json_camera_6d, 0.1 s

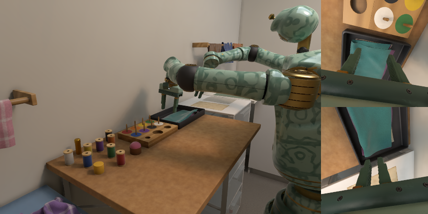R 214 -67 1208, -25 86 45, -76 -46 46, 15. L 42 7 1060, -9 94 33, -82 -25 51, 57. Base. Camera 1238, -1 -96 -26
{"right": {"position": [0.214, -0.067, 1.208], "rotation": [-0.604, 0.222, -0.766, -0.758, -0.459, 0.464], "gripper": 0.015}, "left": {"position": [0.042, 0.007, 1.060], "rotation": [-0.566, 0.226, -0.793, -0.820, -0.254, 0.513], "gripper": 0.057}, "base": [0.000, 0.000, 0.000]}

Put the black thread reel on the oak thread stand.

{"right": {"position": [0.214, -0.067, 1.208], "rotation": [-0.604, 0.223, -0.766, -0.758, -0.459, 0.464], "gripper": 0.015}, "left": {"position": [0.046, -0.004, 1.048], "rotation": [-0.597, 0.217, -0.772, -0.793, -0.306, 0.527], "gripper": 0.057}, "base": [0.000, 0.000, 0.000]}
